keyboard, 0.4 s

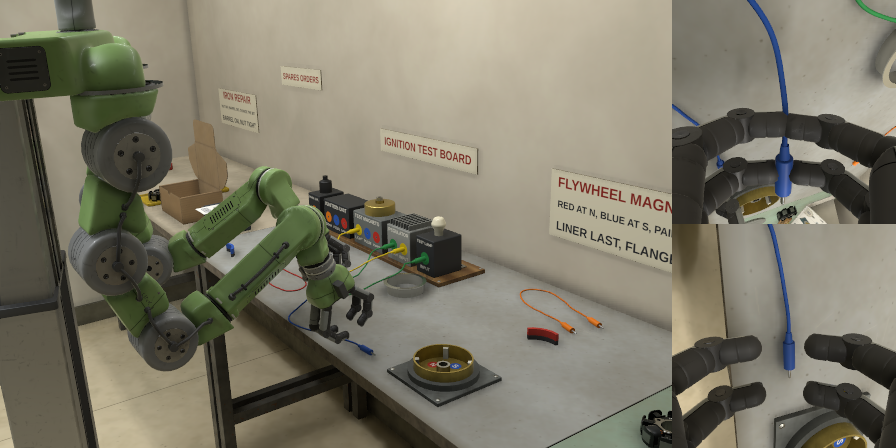R -6 621 1269, 31 93 20, 76 -37 54, 26, tips 18 -21 131, 18 21 130, -18 21 131, -18 -21 131. L -30 584 1443, 53 84 -13, 71 -35 61, 0, tips 17 5 129, 18 -4 129, -18 -10 128, -18 11 128. Base. Camera 673, -2 30 95, 100 5 0

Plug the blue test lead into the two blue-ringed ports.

R> d8 f13 w6 k5 q1 j7
